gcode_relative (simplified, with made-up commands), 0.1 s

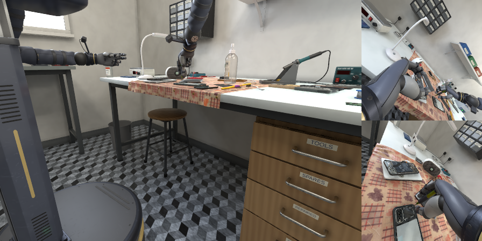R 589 -109 817, 12 14 -98, 65 74 19, 23, tips 16 28 124, 23 65 126, 6 66 126, -10 40 66, -22 39 59. L 469 230 905, 29 -96 0, -96 -29 0, 35, tips 15 -22 124, 24 -72 125, 6 -72 125, -10 -40 66, -22 -39 59. Base. Camera -222 -693 856, 77 56 -29, 59 -81 0

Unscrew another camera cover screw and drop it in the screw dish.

T1 G91 G1 X-0.4 Y0.1 Z0.0 A0.0 B0.0 C-6.8 S23.2
T2 G91 G1 X0.0 Y0.0 Z0.0 A0.0 B0.0 C0.0 S34.6
